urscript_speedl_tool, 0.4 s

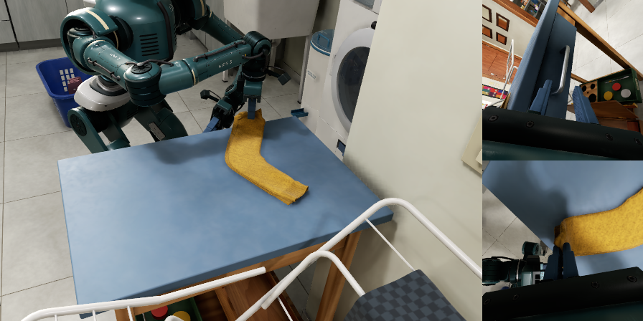R 62 605 1038, 1 100 6, -8 6 -99, 4. L -74 730 1093, -44 28 -85, -16 91 38, 36. Base. Camera 1494, 3 60 80, 100 -5 0

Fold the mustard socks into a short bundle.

speedl(in_tool([0.026, 0.196, -0.022, 0.25, -0.05, -0.46]), a=5) # right
rq_move(255) # right
speedl(in_tool([0.000, 0.000, 0.000, 0.00, 0.00, 0.00]), a=5) # left
rq_move(172) # left
set_base([0.000, 0.000, 0.000])
